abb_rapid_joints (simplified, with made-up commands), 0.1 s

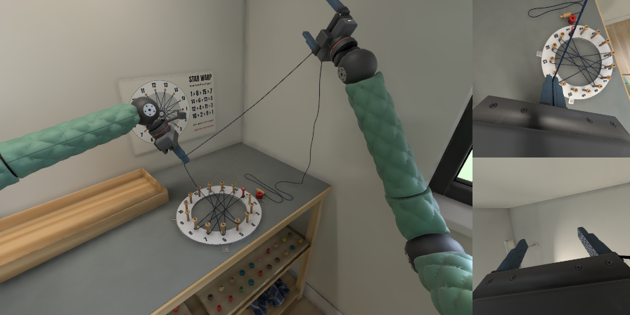R joints 56 33 -14 106 24 -24 -65, 893 -314 600, 77 28 57, 54 19 -82, 100. L joints 85 40 -79 90 104 -73 142, 875 101 166, 4 -51 -86, -100 -6 -1, 0. Torso joints 563. Base. Head -6 28. Camera 155 -9 550, 88 -9 -47, -10 -100 0
T_ROB_R: MoveAbsJ [55.7,32.8,-14.0,106.2,23.9,-24.2,-64.9], v10, fine, tool0;
T_ROB_R: g_MoveTo 99.7;
T_ROB_L: MoveAbsJ [85.5,39.7,-78.8,90.3,104.0,-73.3,142.0], v10, fine, tool0;
T_ROB_L: g_MoveTo 0.3;
Set_torso [562.6];
Set_base [0.0,0.0,0.0];
Set_head [-5.6,27.5];

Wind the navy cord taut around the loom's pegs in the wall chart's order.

T_ROB_R: MoveAbsJ [52.3,31.7,-12.7,109.4,21.6,-24.9,-64.5], v200, fine, tool0;
T_ROB_L: MoveAbsJ [83.2,40.1,-79.7,90.6,102.6,-71.2,141.1], v200, fine, tool0;
T_ROB_L: g_MoveTo 0.2;
Set_head [-5.7,27.5];
